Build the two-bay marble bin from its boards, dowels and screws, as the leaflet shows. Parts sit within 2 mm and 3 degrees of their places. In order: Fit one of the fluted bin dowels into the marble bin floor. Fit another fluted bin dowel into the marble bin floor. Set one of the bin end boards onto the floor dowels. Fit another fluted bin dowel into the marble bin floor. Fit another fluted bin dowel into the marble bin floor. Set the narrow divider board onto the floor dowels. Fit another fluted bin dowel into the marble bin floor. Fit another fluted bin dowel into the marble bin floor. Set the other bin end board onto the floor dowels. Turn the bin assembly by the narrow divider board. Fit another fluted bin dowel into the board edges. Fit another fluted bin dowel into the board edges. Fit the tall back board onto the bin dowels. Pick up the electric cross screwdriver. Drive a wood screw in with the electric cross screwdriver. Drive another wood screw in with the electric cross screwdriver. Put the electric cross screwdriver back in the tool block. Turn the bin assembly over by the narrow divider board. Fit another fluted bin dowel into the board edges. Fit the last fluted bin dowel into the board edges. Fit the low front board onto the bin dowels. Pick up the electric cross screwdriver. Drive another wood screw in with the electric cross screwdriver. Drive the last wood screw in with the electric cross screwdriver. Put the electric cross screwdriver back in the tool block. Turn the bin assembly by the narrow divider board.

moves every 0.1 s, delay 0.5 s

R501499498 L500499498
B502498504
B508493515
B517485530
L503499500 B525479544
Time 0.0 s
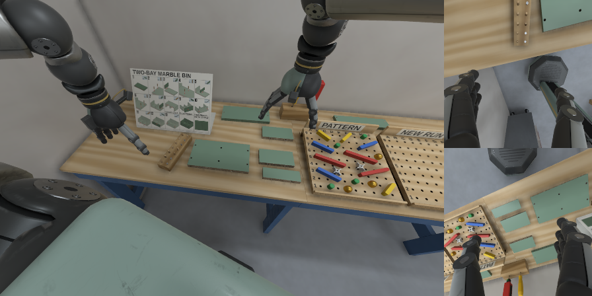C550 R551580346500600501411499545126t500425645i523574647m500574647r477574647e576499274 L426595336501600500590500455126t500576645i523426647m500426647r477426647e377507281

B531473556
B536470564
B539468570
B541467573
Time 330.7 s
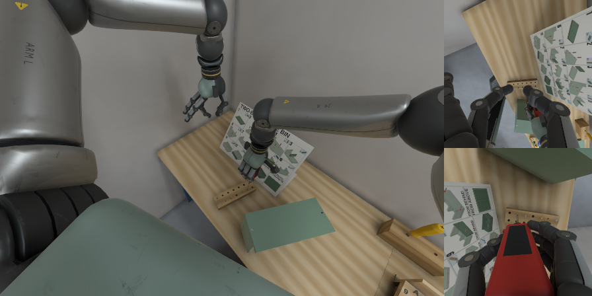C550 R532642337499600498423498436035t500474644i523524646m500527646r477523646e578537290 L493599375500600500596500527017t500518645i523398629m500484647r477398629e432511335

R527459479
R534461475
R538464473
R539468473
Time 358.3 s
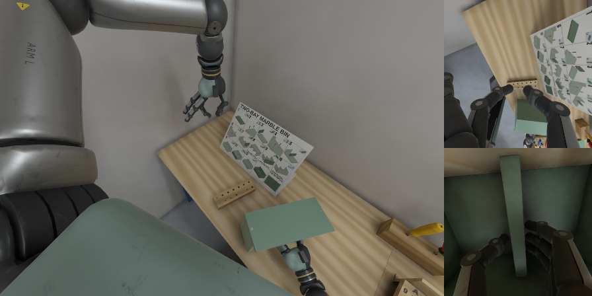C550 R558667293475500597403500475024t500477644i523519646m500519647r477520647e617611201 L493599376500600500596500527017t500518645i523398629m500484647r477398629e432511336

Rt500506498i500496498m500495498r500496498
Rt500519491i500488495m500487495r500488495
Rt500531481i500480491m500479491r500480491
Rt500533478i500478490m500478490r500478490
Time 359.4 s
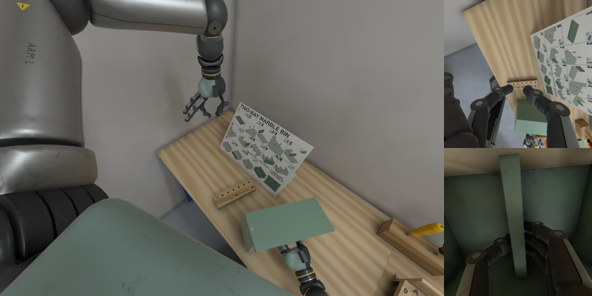C550 R558667293475500597403500475011t500485644i523513646m500514646r477514646e617611201 L493599376500600500596500527017t500518645i523398629m500484647r477398629e432511336

R500474499494500525500
R499478499494500525500
R499478500494500525500
R499479500494500525500
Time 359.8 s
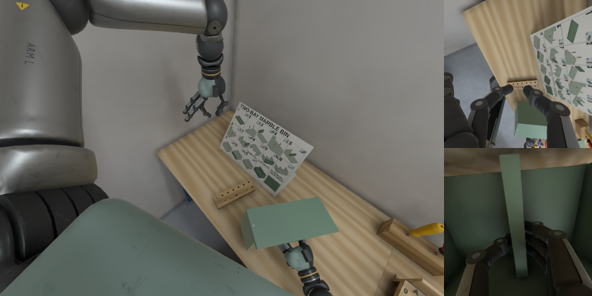C550 R558661292475501597404491475011t500485644i523513646m500513646r477514646e620607199 L493599376500600500596500527017t500518645i523398629m500484647r477398629e432511335

R499481499494500525500
R498482499494500525500e505492499
R497482500493499525500
R496482502494499524500i500482492m500481491r500482492
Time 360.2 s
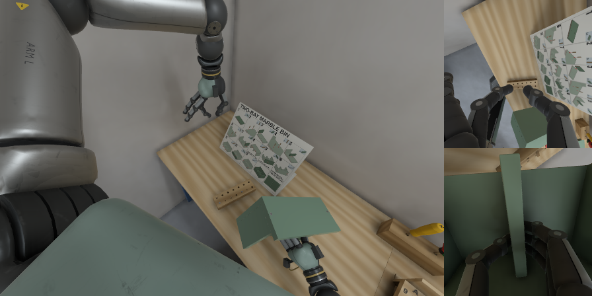C550 R558649292475500597416450479011t500484644i523513646m500513646r477513646e625600195 L493599376500600500596500527017t500518645i523398629m500484647r477398629e432511335

R495483503494500525500
R493487504493500525500
R490490505493500524500
R489496505494500524500
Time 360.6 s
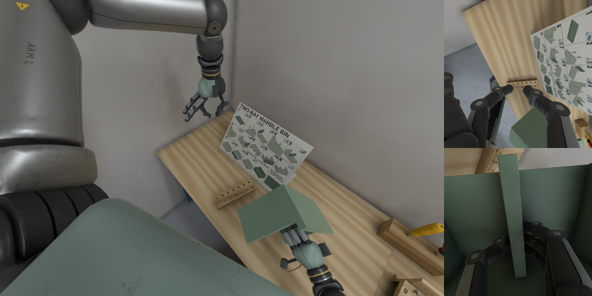C550 R558642293475500597441420485011t500483644i523512646m500512646r477512646e627597194 L493599376500600500596500527017t500518645i523398629m500484647r477398629e432511335

R490502505494500525500
R493508504493500525500
R495510502493500525500e495509507
R496511501494500524500
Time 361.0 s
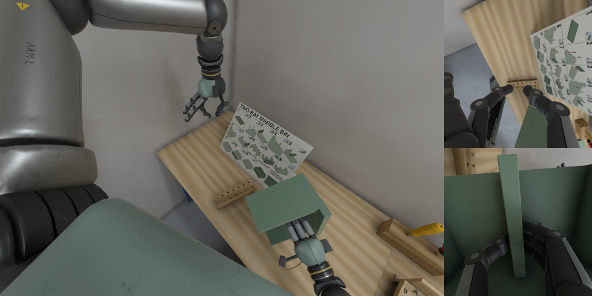C550 R556637294474501597475403494012t500482644i523512646m500512646r477512646e627597194 L493599376500600500596500527017t500518645i523398629m500484647r477398629e432511335

R497511500494500524500
R498512500493500525500
R498512499493500525500
R499512499493500525500
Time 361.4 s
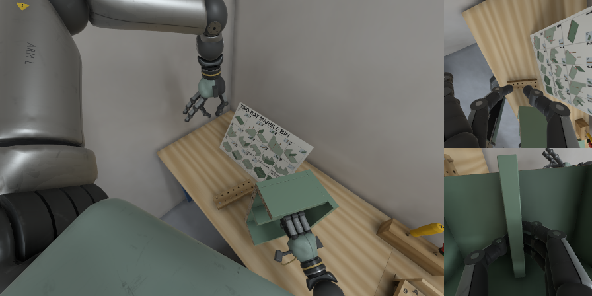C550 R552640297475501597512401504012t500482644i523511646m500511646r477511646e624601196 L493599376500600500596500527017t500518645i523398629m500484647r477398629e432511335

R499512499493500525500
R499513499493500525500
R499513499493500525500e494507503
R500514499493500525500
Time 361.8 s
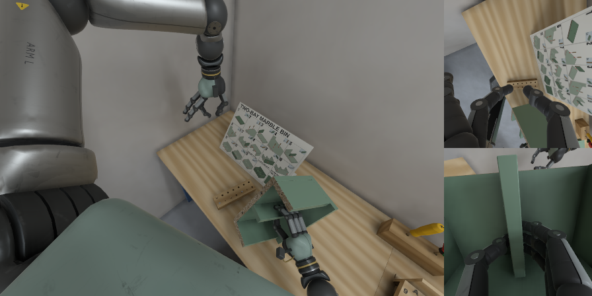C550 R551646297474500597547413513012t500482644i523511646m500511646r477511646e621605196 L493599376500600500596500527017t500518645i523398629m500484647r477398629e432511335

R499515499494500524500
R499517499494500524500
R499517499493500524500
R500518499493500523500
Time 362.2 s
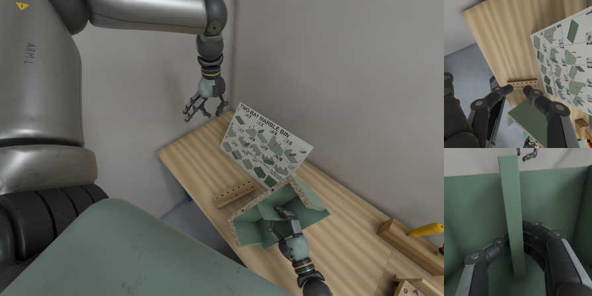C550 R551653298474500597576438520012t500482644i523511646m500511646r477512646e619608196 L493599376500600500596500527017t500518645i523398629m500484647r477398629e432511335

R499518499494500520500
R499515499497500513500
R499510499498500507500e494506504
R499504499e498503505
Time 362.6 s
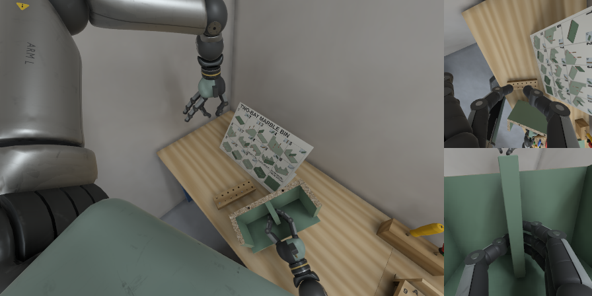C550 R551661298474500597593472525011t500483644i523512646m500512646r477512646e615613196 L493599376500600500596500527017t500518645i523398629m500484647r477398629e432511335

hold
hold
R500496499
hold
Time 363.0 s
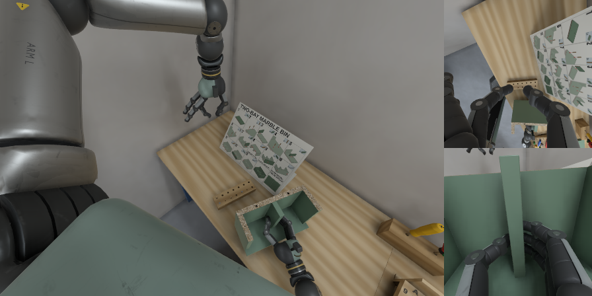C550 R551669297474500597597498526011t500483644i523512646m500512646r477512646e611616196 L493599376500600500596500527017t500518645i523398629m500484647r477398629e432511335

hold
R499500499501500501500
R499504499501501501500
R499505499501502501500
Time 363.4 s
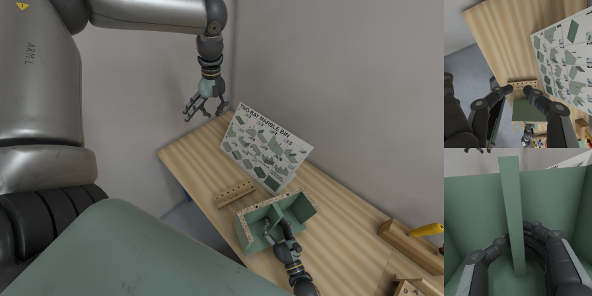C550 R551670297474500597597499526011t500483644i523512646m500512646r477512646e611617196 L493599376500600500596500527017t500518645i523398629m500484647r477398629e432511335

R500504500i500481491
R500501499
hold
hold
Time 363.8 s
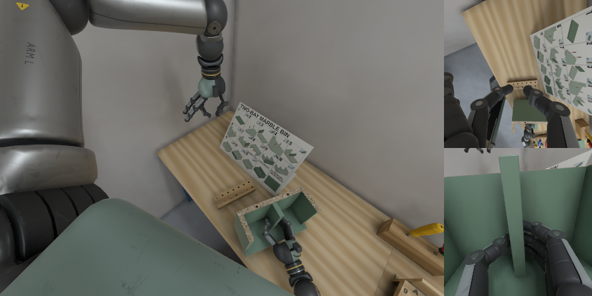C550 R551671297474500597597500526011t500483644i523512646m500512646r477512646e609618196 L493599376500600500596500527017t500518645i523398629m500484647r477398629e432511335

hold
R499497499501500501500
R499499499
R499501500
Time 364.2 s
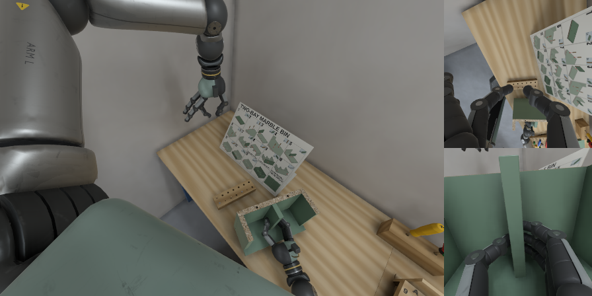C550 R552674298476499597597500524011t500483644i523512646m500512646r477512646e608619196 L493599376500600500596500527017t500518645i523398629m500484647r477398629e432511335

R500502500
R500502499
R500502499
R499502499
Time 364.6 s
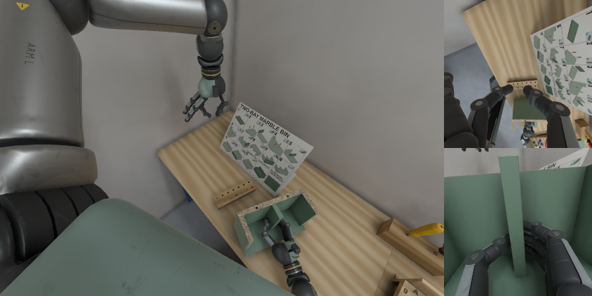C550 R551674297476499597597501524011t500483644i523512646m500512646r477512646e607619196 L493599376500600500596500527017t500518645i523398629m500484647r477398629e432511335

R499504499
R500497499
hold
hold
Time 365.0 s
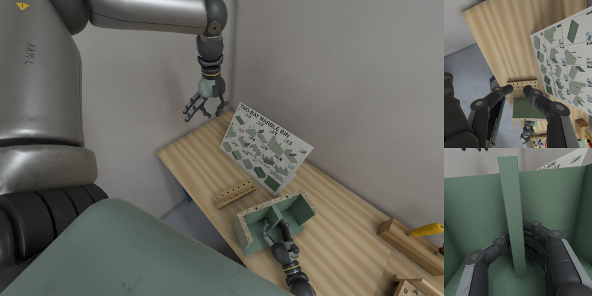C550 R551675298476498597597501524011t500483644i523512646m500512646r477512646e606620197 L493599376500600500596500527017t500518645i523398629m500484647r477398629e432511335

hold
hold
hold
hold
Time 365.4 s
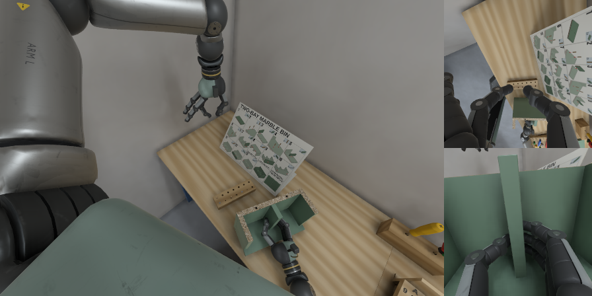C550 R552675298476499597597501524011t500483643i523512646m500512646r477512646e607620197 L493599376500600500596500527017t500518645i523398629m500484647r477398629e432511336

hold
hold
hold
R499500499t500522490i500488495m500488496r500488496 L502510491t500501500m500498500
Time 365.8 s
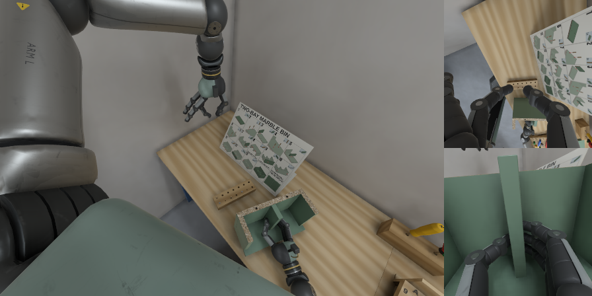C550 R552675298476499597597500524011t500483643i523512646m500512646r477512646e606620197 L493599376500600500596500527017t500518645i523398629m500484647r477398629e432511335

R499500499500500501500t500504498i500498499m500498499r500498499 L506522482500501500500
Rt500499500i500501500m500501500r500501500 L509533475500503500500
R499500499500500500500 L510540471500503500500
R499500499500500499500t500499500i500501500 L511544469500503500500
R500500497m500501500r500501500 L512543468500504500500
R503499488t500496500i500504500m500504500r500504500 L512542469500505499500e512518509
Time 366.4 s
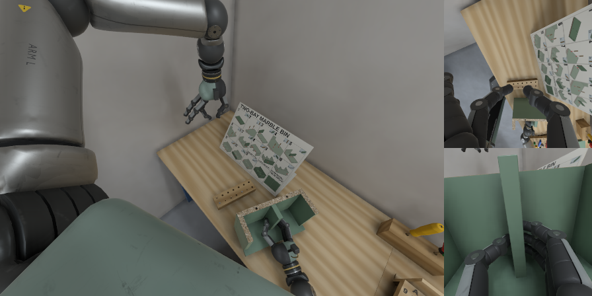C550 R552675298476498597597501524013t500483644i523512646m500513647r477513647e606620197 L495604373500600500596500526018t500518645i523398629m500483647r477398629e432513337

R506497477t500491500i500510499m500512499r500511499 L511542469500505499500e514517508
R509496465t500489501i500511500m500511500r500511500 L511543467500504500500
R510495460t500492501r500508500 L511543467500504500500
R508496468t500497500 L512542469500504499500
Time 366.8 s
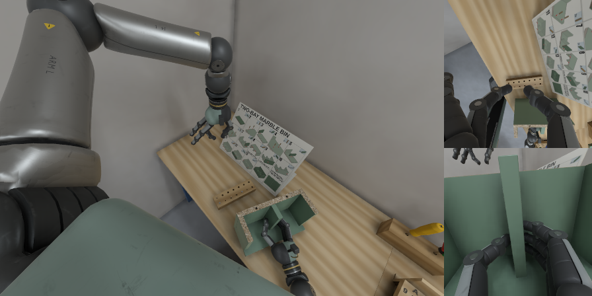C550 R552675298476499597597500524016t500480644i523514647m500514647r477515647e606620197 L500622360499600500598501521019t500519645i523398629m500482647r477398629e434522341

R504497481t500500501 L511543470500504499500
R501498493t500501500 L510542471501504500500e520537507
R500499498 L510543471500504500500
Rt500501500 L509540475500503500500
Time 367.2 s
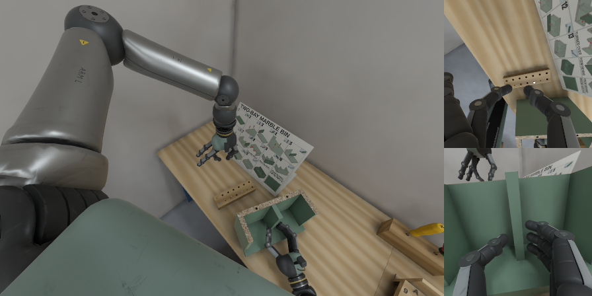C550 R555674285476499597597500524035t500472644i523524647m500525647r477525646e610616189 L505641347500600500599501515019t500519645i523398629m500482647r477398629e441530344

L507536480500502499500
L504528487
L501519495500501500500
L499509498
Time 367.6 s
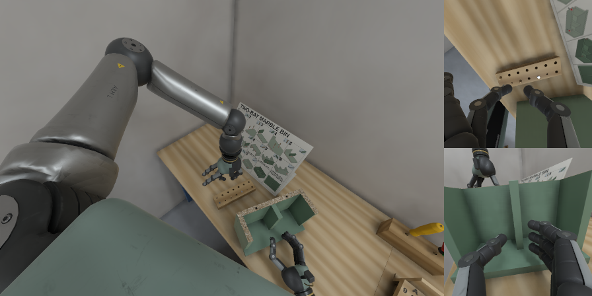C550 R556673280476499597597500524037t500472645i523525647m500526647r477526646e610614186 L510661334500600500600500509019t500519645i523398629m500482647r477398629e450545347

hold
hold
hold
L499499500
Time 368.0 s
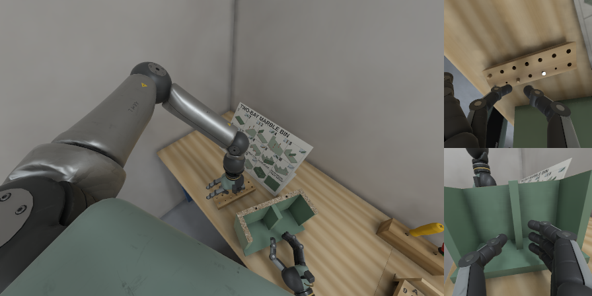C550 R556673280476499597597500524036t500472645i523525647m500526647r477526646e610614186 L512674328500600500600500506019t500519645i523398629m500482647r477398629e456555347

hold
L498499501
L497499501
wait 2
L500504498501500499500
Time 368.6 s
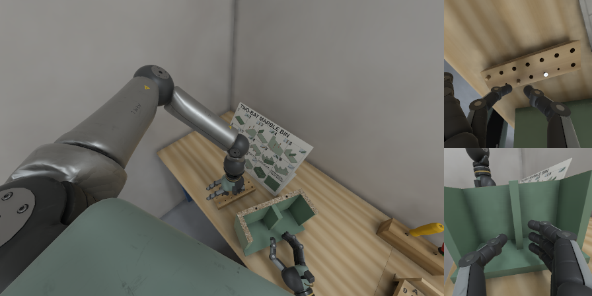C550 R556673280476499597597500524036t500472645i523525647m500526647r477526646e610614186 L512674328500600500600500506019t500519645i523398629m500482647r477398629e456555347

L501509497e501512499
L501512496e500516499
L501511497e498516499
L500510498
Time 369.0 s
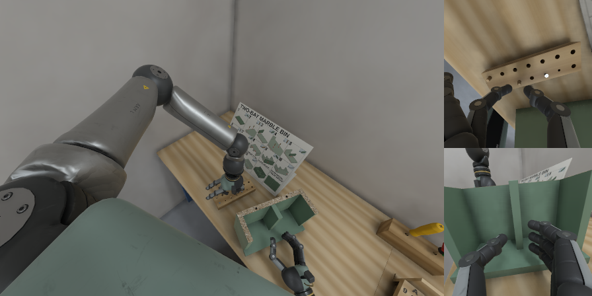C550 R556673280476499597597500524036t500472645i523525647m500526647r477526646e610614186 L511674328500600500600500506019t500519645i523398629m500482647r477398629e456555347

L499508498
L499506499
L500503500
hold
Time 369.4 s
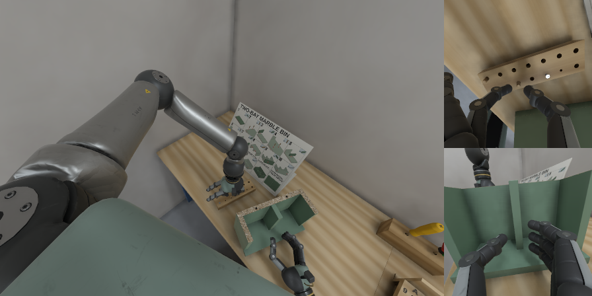C550 R556673280476499597597500524036t500472645i523525647m500526647r477526646e610614186 L512678327500600500600500506019t500519645i523398629m500482647r477398629e456561347

L499500499
hold
hold
hold
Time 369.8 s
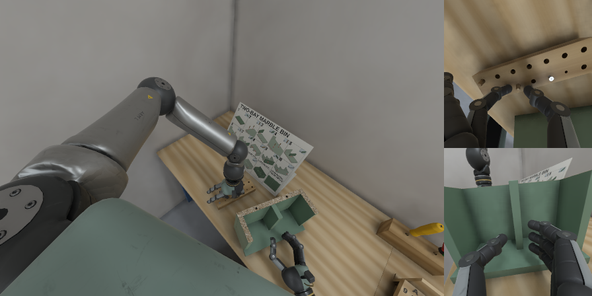C550 R556673280476499597597500524036t500472645i523525647m500526647r477526646e610614186 L512681327500600500600500506019t500519645i523398629m500482647r477398629e456563346

hold
L499500499500501500500t500495500m500504500
Lt500494500m500506500
hold
L498500500500499500500t500494500m500506500
Lt500494500m500506500
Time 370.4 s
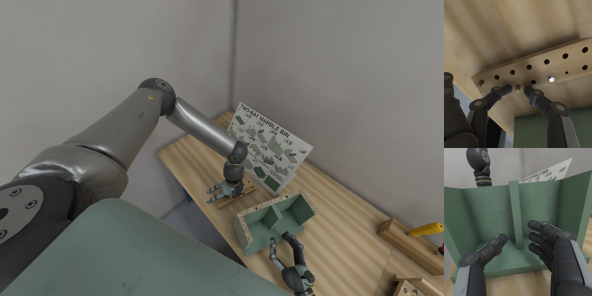C550 R556673280476499597597500524036t500472645i523525647m500526647r477526646e610614186 L512682327500600500600500506019t500519645i523398629m500482647r477398629e456563346

L499500499t500494500m500506500
Lt500498499m500502499
L499500499t500496498i500501501m500507497r500502502
Lt500493496i500503503m500511494r500505504
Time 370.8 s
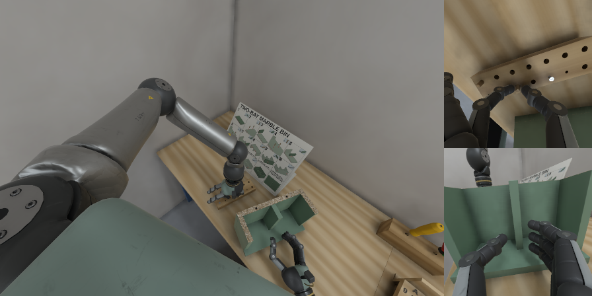C550 R556673280476499597597500524036t500472645i523525647m500526647r477526646e610614186 L512682327500600500600500506010t500515645i523398629m500487647r477398629e456563346

Li500506505r500506505
Lt500493497i500506505m500511495r500506505
Li500506505r500506505
L499498499i500506505r500507505
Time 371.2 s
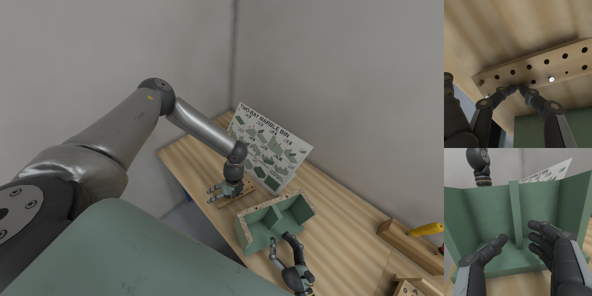C550 R556673280476499597597500524036t500472645i523525647m500526647r477526646e610614186 L512682327501600500600499506005t500512646i523398629m500489648r477398629e456563346

L499493499i500507505r500507505
L499486500i500507504r500507504
L499482500i500507504r500507504
L501479499i500507504r500507504
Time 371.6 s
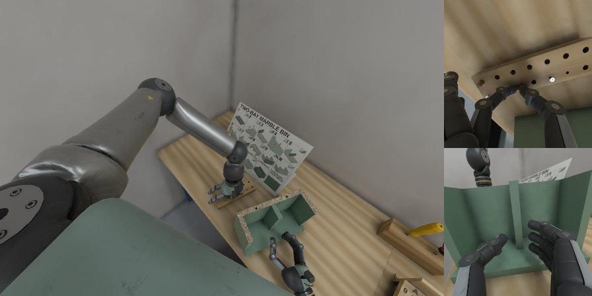C550 R556673280476499597597500524036t500472645i523525647m500526647r477526646e610614186 L512682327500600500600500506003t500511645i523404634m500490646r477404635e456563346

L506476498i500507504r500507504
L514471498i500507504r500507504
L526468497i500507503r500506503
L537465496
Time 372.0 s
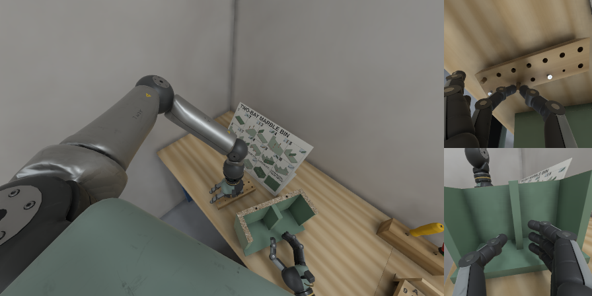C550 R556673280476499597597500524036t500472645i523525647m500526647r477526646e610614186 L512678327501600500600499506003t500511645i523411639m500490646r477412640e455561346

L543464495
L544464495
L544464495
L543465495e537479487
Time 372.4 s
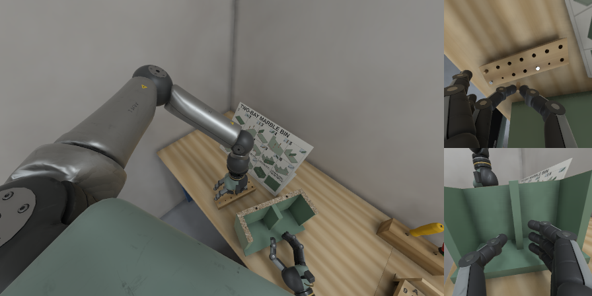C550 R556673280476499597597500524036t500472645i523525647m500526647r477526646e610614186 L518665326501600500600499506003t500511645i523419644m500490646r477420644e459553347

L543465495e538478484
L543465496e538471480
L541469495500500500500e537475478
L536477496e532486480
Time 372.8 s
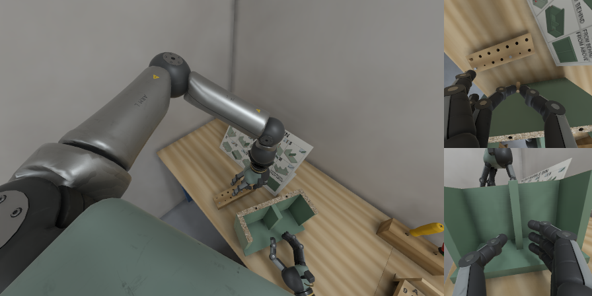C550 R556673280476499597597500524036t500472645i523525647m500526647r477526646e610614186 L537650324500600500600500506003t500511645i523422645m500490646r477422645e473545344

L522493497
L509506499
L500508501
L498503500
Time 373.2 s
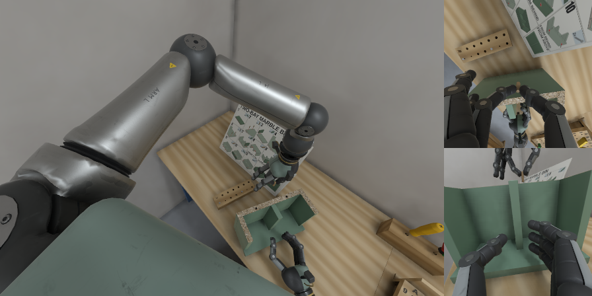C550 R556673280476499597597500524036t500472645i523525647m500526647r477526646e610614186 L554637322500600500600500506003t500511645i523422645m500490646r477422645e485537338

L498500499
hold
hold
hold
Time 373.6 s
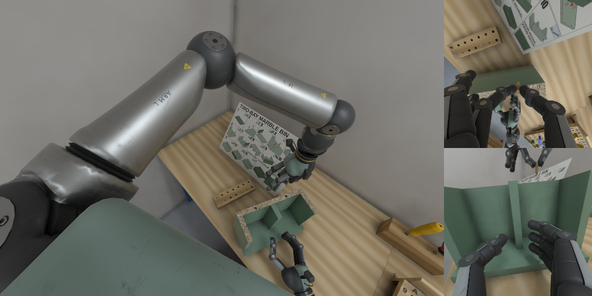C550 R556673280476499597597501524036t500472645i523525647m500526647r477526646e610614187 L563635321500600500600500506003t500511645i523422645m500490646r477422645e494535332

hold
L497500499
hold
hold
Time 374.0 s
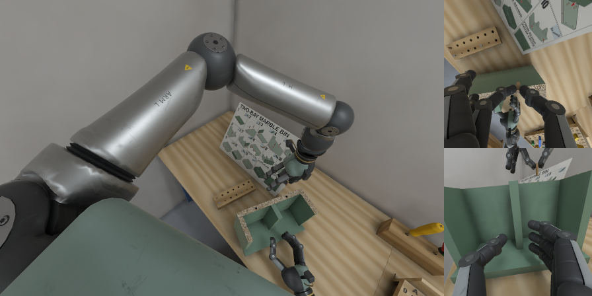C550 R556673280476499597597500524036t500472645i523525647m500526647r477526646e610614187 L563636321500600500600500506003t500511645i523422645m500490646r477422645e494535332

hold
L499501492
L499502485
L499503482
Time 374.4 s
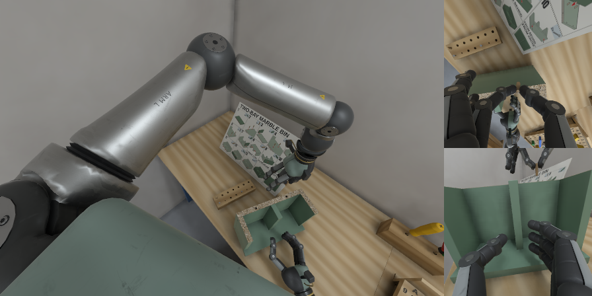C550 R556673280476499597597500524036t500472645i523525647m500526647r477526646e610614186 L562636321500600500600500506003t500511645i523422645m500490646r477422645e494535332

L499503482
L499503485
L499503489
L499502494
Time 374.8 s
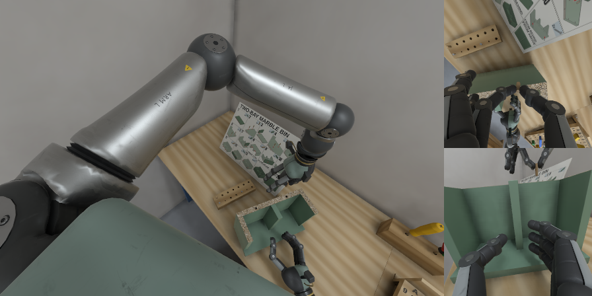C550 R556673280476499597597500524036t500472645i523525647m500526647r477526646e610614186 L562636318500600500600500506003t500511645i523422645m500490646r477422645e495536332

hold
hold
hold
L498501500
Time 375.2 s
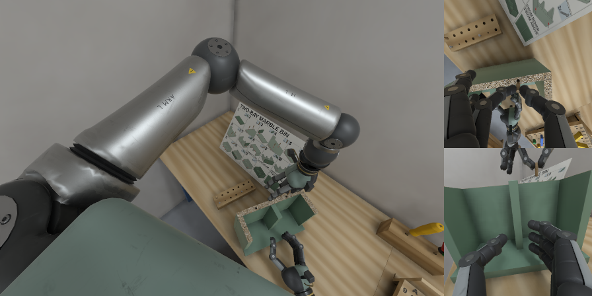C550 R556673280476499597597500524036t500472645i523525647m500526647r477526646e610614187 L563638311500600500600500506003t500511645i523422645m500490646r477422645e496537331

L498503501
L498504502
L498504501
L498503500
L498502499
L499501499
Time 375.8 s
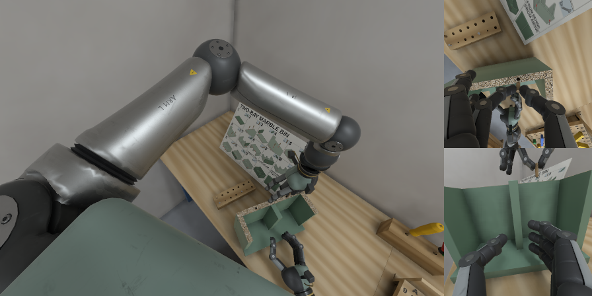C550 R556673280476499597597500524036t500472645i523525647m500526647r477526646e610614187 L563639311500600500600500506003t500511645i523422645m500490646r477422645e497538331

L499501499
L499502499
L498502500
L498501500
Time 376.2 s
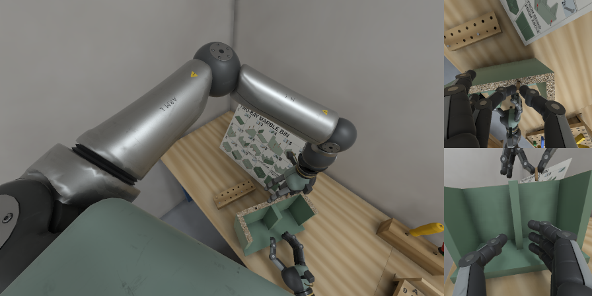C550 R556673280476499597597500524036t500472645i523525647m500526647r477526646e610614187 L562641312500600500600500506003t500511645i523422645m500490646r477422645e497539331

L498502499
L498502499
L498502499
L498499499
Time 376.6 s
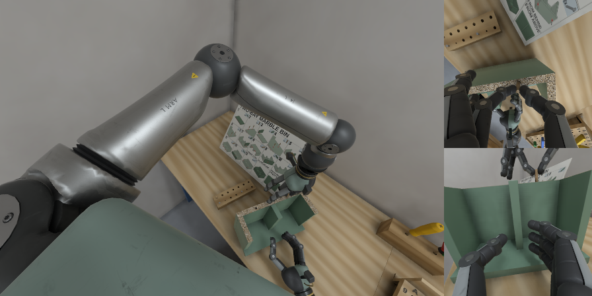C550 R556673280476499597597500524036t500472645i523525647m500526647r477526646e610614187 L562642312500600500600500506003t500511645i523422645m500491646r477422645e497539331

hold
hold
hold
hold
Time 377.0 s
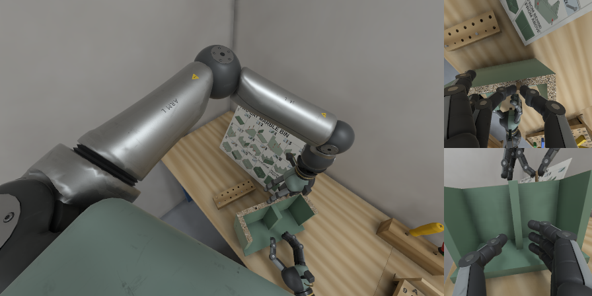C550 R556673280476499597597500524036t500472645i523525647m500526647r477526646e610614187 L562642312500600500600500506003t500511645i523422645m500491646r477422645e497540331

hold
L498499499500501500500t500494498m500508497
L498500499t500498499m500503499
Lt500501500m500499500
L498499499500499500500
L498494499t500501500m500499500
L497490499m500499500
L493488499t500503500i500498499m500497500r500498499
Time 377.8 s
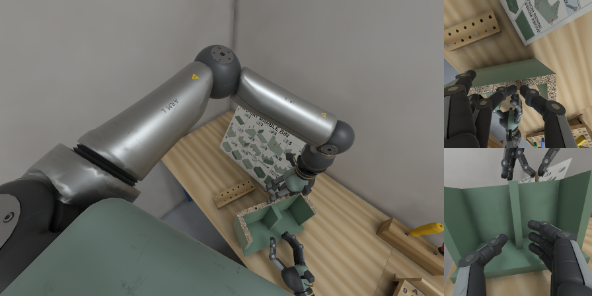C550 R556673280476499597597501524036t500472645i523525647m500526647r477526646e610614186 L562642312500600500600500505004t500512645i523422645m500491646r477422645e497540331

L490490499t500504500i500491496m500495500r500491495
L489494499i500487493r500485491
L490498499i500483490r500484490
L493499499i500484489r500484489
